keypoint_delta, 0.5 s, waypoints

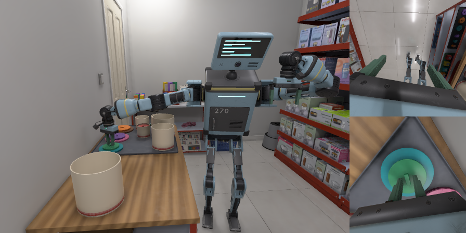R -413 473 1122, -1 100 2, -90 -1 45, 27. L 547 183 940, 0 100 0, -99 0 14, 110. Base. Camera 516, 0 26 97, 100 1 0

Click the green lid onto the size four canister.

R500503500476500511524500487 L500500500500500500500500500 B500500500
